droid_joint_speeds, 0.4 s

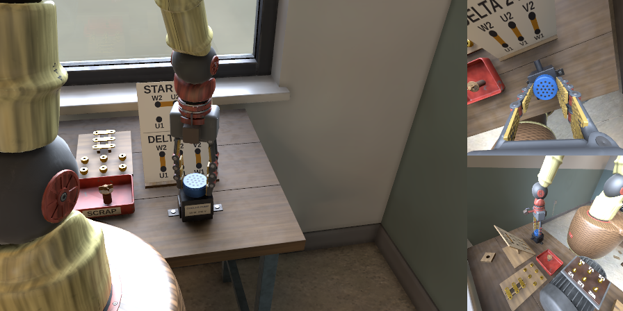R joints 1 11 41 105 0 22 165, 476 -6 89, 0 0 -100, 24 -97 0, 52. Torso joints 222. Base. Camera -241 -322 718, 77 25 -58, 34 -94 5

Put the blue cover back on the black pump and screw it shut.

[0.00, 0.00, 0.00, 0.00, 0.00, 0.00, 0.00, 0.52, 0.000, 0.000, 0.000, 0.000]
